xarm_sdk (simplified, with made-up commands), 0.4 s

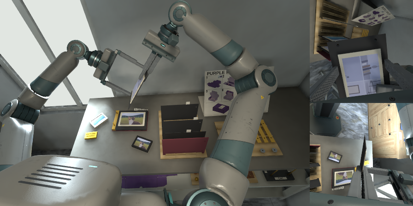R 543 -132 492, -11 57 -81, 26 81 53, 4. L 596 -96 437, -27 -81 -53, 34 -59 73, 126. Base. Camera 19 -142 907, 67 -3 -74, -12 -99 -6
right.set_servo_cartesian([543.5, -132.5, 492.0, 146.9, -14.0, 170.9])
right.set_gripper_position(24)
left.set_servo_cartesian([596.4, -95.5, 437.2, 125.9, 25.6, -1.0])
left.set_gripper_position(836)
base.move(0.0, 0.0, 0.0)

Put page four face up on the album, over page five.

right.set_servo_cartesian([543.4, -132.2, 492.3, 146.9, -14.0, 170.9])
right.set_gripper_position(0)
left.set_servo_cartesian([594.5, -99.0, 434.5, 125.8, 25.6, -1.0])
left.set_gripper_position(670)
base.move(-0.1, -0.1, 0.0)
